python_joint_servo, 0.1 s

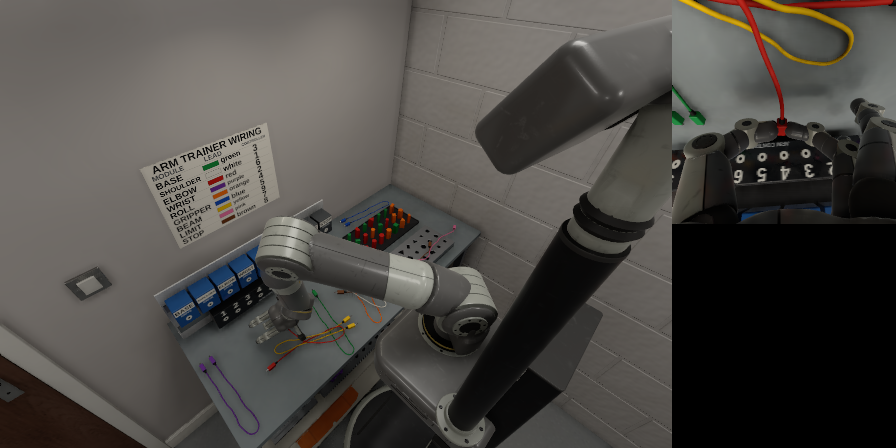R joints -48 60 -21 120 7 -27 -35, 561 196 52, 51 3 -86, 10 99 9, 7, tips 0 -19 156, 30 95 176, 0 11 160, -30 93 177. Torso joints 964. Base. Camera -52 457 1084, 55 -50 -67, -68 -73 -2
arm.servo_j([-0.838, 1.042, -0.366, 2.099, 0.125, -0.469, -0.616])
arm.gripper.move(0.007)
arm.move_thumb(0.000, -0.019, 0.156)
arm.move_index(0.030, 0.095, 0.176)
arm.move_middle(0.000, 0.011, 0.160)
arm.move_ring(-0.030, 0.093, 0.177)
torso.move(0.964)
base.move(0.000, 0.000, 0.000)

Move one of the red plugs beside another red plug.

arm.servo_j([-0.807, 0.985, -0.372, 2.120, 0.076, -0.442, -0.631])
arm.gripper.move(0.000)
arm.move_thumb(0.000, -0.012, 0.154)
arm.move_index(0.030, 0.094, 0.176)
arm.move_middle(0.000, -0.002, 0.153)
